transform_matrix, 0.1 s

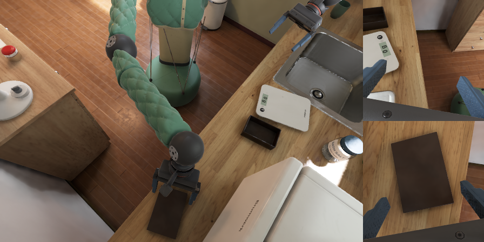R 1119 78 965, 46 -11 -88, -23 -97 0, 110. L 519 463 1090, 49 -59 -65, -80 -60 -6, 110. Camera 1174 68 1615, -43 3 -90, -7 100 6
right matrix: 0.860 -0.227 0.458 1.119 -0.200 -0.974 -0.106 0.078 0.470 0.000 -0.883 0.965; gripper: 0.110
left matrix: 0.355 -0.799 0.486 0.519 -0.544 -0.599 -0.587 0.463 0.760 -0.057 -0.647 1.090; gripper: 0.110

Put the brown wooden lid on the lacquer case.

right matrix: 0.860 -0.226 0.457 1.122 -0.200 -0.974 -0.107 0.077 0.469 0.001 -0.883 0.959
left matrix: 0.354 -0.798 0.487 0.519 -0.545 -0.599 -0.586 0.463 0.760 -0.058 -0.647 1.090
